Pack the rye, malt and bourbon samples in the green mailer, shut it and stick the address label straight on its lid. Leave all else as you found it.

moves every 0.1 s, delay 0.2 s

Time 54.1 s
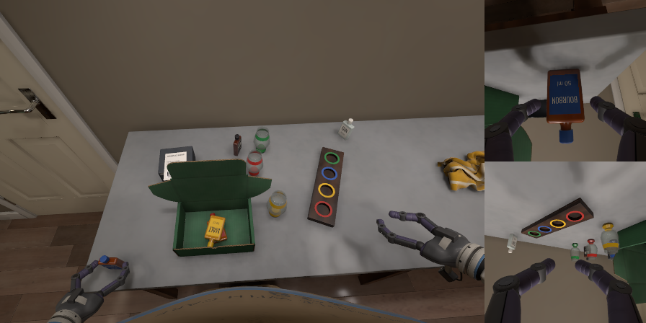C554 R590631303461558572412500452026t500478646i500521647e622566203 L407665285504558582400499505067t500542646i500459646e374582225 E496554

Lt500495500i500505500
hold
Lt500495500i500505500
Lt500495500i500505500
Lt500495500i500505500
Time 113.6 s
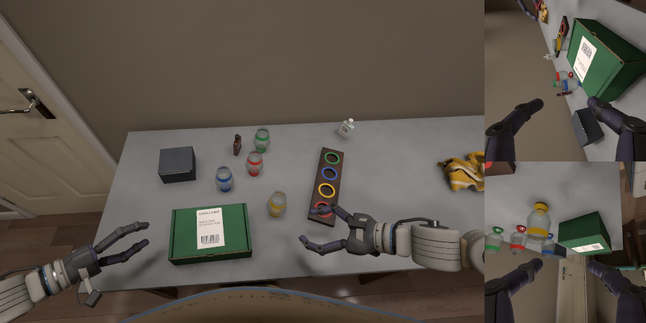C554 R546632301430558541450500413060t500461646i500538646e636559247 L440631295574534558473594479059t500538646i500462647e370573212 E496554

hold
hold
hold
hold
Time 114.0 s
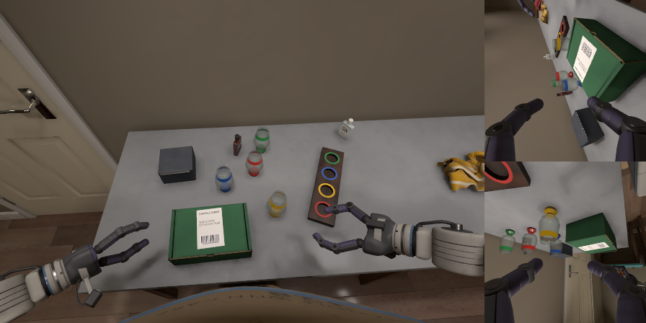C554 R549631301430558542448500414060t500461646i500538646e637557247 L440631295574534558473594479059t500538646i500462647e370573211 E496554

hold
hold
hold
hold
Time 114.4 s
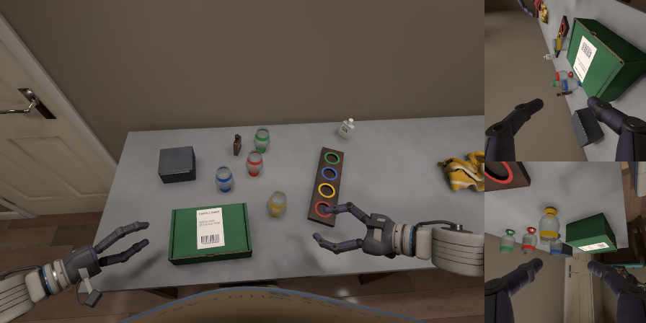C554 R549631301430558542448500414060t500461646i500538646e637557247 L440631295574534558473594479059t500538646i500462647e370573212 E496554

hold
hold
hold
hold
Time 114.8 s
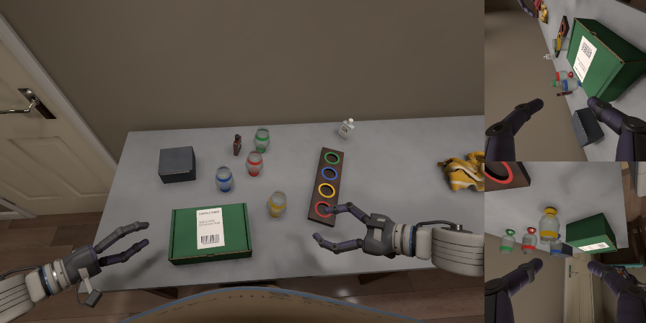C554 R549631301430558542448500414060t500461646i500538646e637557247 L440631295574534558473594479059t500538646i500462647e370573212 E496554

done
